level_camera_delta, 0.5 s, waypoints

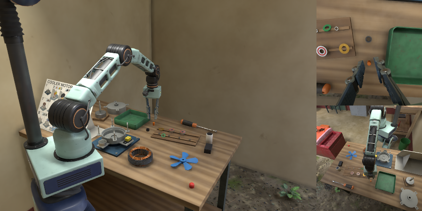R -37 667 1415, -1 100 -1, -98 -1 21, 28. Base. Camera 742, 0 39 92, 100 0 0

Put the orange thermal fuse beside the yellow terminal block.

R506510510501507499500 B500500500
